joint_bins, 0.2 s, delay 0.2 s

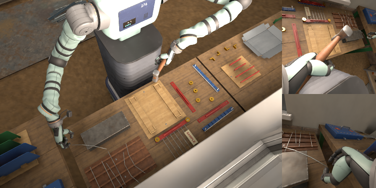R joints -12 33 33 105 64 -69 50, 371 -543 67, 31 32 -89, 71 -71 -1, 10, tips 14 23 91, 14 56 92, 6 36 62. L joints 80 61 -89 138 93 -40 127, 256 8 202, -64 -69 -33, -56 14 81, 0, tips 29 -55 85, 17 -36 54, 4 -34 54. Torso joints 229. Base. Camera 710 -349 1001, -36 22 -90, 52 85 0

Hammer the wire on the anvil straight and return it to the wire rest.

128 128 128 128 128 128 128 33 128 128 128 128 128 128 128 128 128 128 128 128 128 128 128 128 0 128 128 128 128 128 128 128 128 128 128 128 128 128
